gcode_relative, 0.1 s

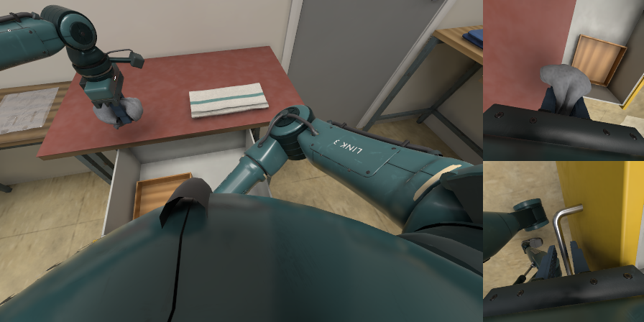R 228 81 87, 18 1 -98, 98 0 18, 26. L 550 208 311, 1 0 -100, -100 -1 -1, 21. Base. Camera 98 -14 673, 55 -12 -83, -21 -98 0

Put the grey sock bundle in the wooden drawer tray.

T1 G91 G1 X-3.1 Y-0.7 Z15.9 A0.6 B0.9 C-2.3 S25.9
T2 G91 G1 X-25.1 Y-2.1 Z-10.1 A0.0 B0.0 C0.0 S11.9
